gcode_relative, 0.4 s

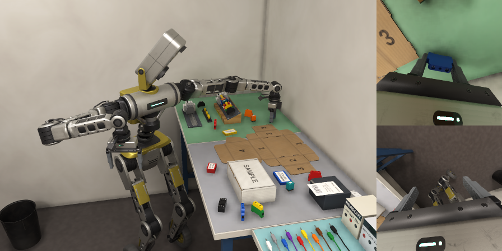R 311 -301 175, 0 0 -100, -67 -74 0, 110. L 229 769 20, 0 0 -100, -41 91 0, 55. Base. Camera 1369 -790 896, -71 55 -44, 63 78 -4

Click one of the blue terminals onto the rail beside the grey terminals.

T2 G91 G1 X0.6 Y-0.8 Z41.8 A0.0 B0.0 C0.0 S44.8
